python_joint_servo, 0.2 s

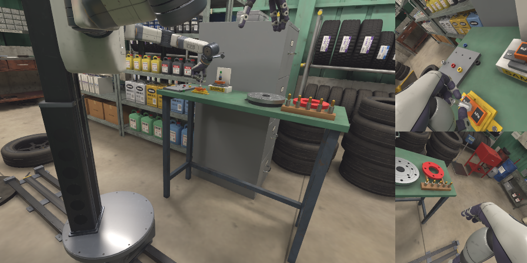R joints 91 56 -56 105 72 -97 42, 556 -286 1208, 0 0 -100, 100 0 0, 96, tips 15 -12 123, 21 106 124, 4 106 125, -13 107 122, -28 104 102. L joints 85 43 -96 90 73 -116 157, 535 325 941, 0 1 -100, 36 -93 -1, 7, tips 17 -31 106, 18 -63 108, 7 -43 74, -10 -40 66, -21 -39 60. Torso joints 711. Base. Camera 228 -903 1129, 23 90 -38, 97 -22 5
right.servo_j([1.582, 0.982, -0.975, 1.834, 1.256, -1.700, 0.729])
right.gripper.move(0.096)
right.move_thumb(0.015, -0.012, 0.123)
right.move_index(0.021, 0.106, 0.124)
right.move_middle(0.004, 0.106, 0.125)
right.move_ring(-0.013, 0.107, 0.122)
right.move_little(-0.028, 0.104, 0.102)
left.servo_j([1.490, 0.746, -1.678, 1.572, 1.266, -2.017, 2.743])
left.gripper.move(0.007)
left.move_thumb(0.017, -0.031, 0.106)
left.move_index(0.018, -0.063, 0.108)
left.move_middle(0.007, -0.043, 0.074)
left.move_ring(-0.010, -0.040, 0.066)
left.move_little(-0.021, -0.039, 0.060)
torso.move(0.711)
base.move(0.000, 0.000, 0.000)

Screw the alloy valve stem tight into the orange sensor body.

right.servo_j([1.583, 0.981, -0.975, 1.832, 1.257, -1.701, 0.728])
left.servo_j([1.494, 0.746, -1.684, 1.573, 1.268, -2.014, 2.739])
left.gripper.move(0.006)
left.move_thumb(0.017, -0.033, 0.106)
left.move_index(0.018, -0.061, 0.107)
left.move_ring(-0.010, -0.040, 0.065)
